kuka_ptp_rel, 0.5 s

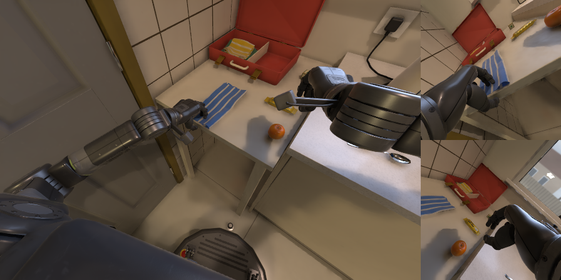R joints 95 40 -82 131 33 -89 83, 486 -81 1022, 42 5 -91, 90 10 42, 20, tips 15 29 124, 23 64 125, 6 65 125, -10 40 66, -21 39 60. L joints 20 51 -27 126 24 -54 35, 485 211 844, 36 -11 -93, -89 27 -37, 37, tips 15 -22 124, 24 -73 125, 6 -75 125, -10 -40 66, -21 -39 60. Torso joints 243. Base. Head 19 50. Camera 106 25 1321, 54 20 -82, 32 -95 -3

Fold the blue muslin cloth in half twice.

L: PTP_REL {A1 -6.32, A2 0.16, A3 3.04, A4 1.39, A5 -6.11, A6 6.43, A7 2.11}
L: GRIP(29.1)
L: SET_thumb({thumb_x -0.4, thumb_y -4.0, thumb_z -0.5})
L: SET_index({index_x 0.0, index_y 2.4, index_z 0.1})
L: SET_middle({middle_x 0.0, middle_y 2.3, middle_z 0.4})
